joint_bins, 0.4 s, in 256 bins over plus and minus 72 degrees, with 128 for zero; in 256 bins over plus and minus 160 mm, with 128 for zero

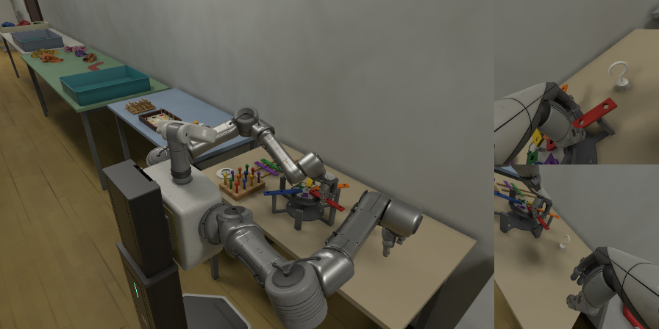R joints 83 130 -74 122 120 -56 -10, 416 -555 217, 1 0 -100, 94 34 1, 28, tips 15 29 134, 26 73 135, 7 73 135, -11 43 71. L joints 109 14 -88 97 69 -82 110, 582 -211 119, 0 0 -100, -100 -1 0, 18, tips 16 -33 134, 25 -67 136, 7 -67 135, -11 -46 60. Torso joints 563. Base. Camera -362 -841 952, 54 66 -52, 77 -64 -1

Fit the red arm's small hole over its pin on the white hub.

128 128 128 128 128 128 128 69 128 128 128 128 128 128 128 128 128 128 128 128 128 128 128 128 128 128 128 6 128 129 129 129 127 128 128 128 128 128 128 128 128 128 128 128
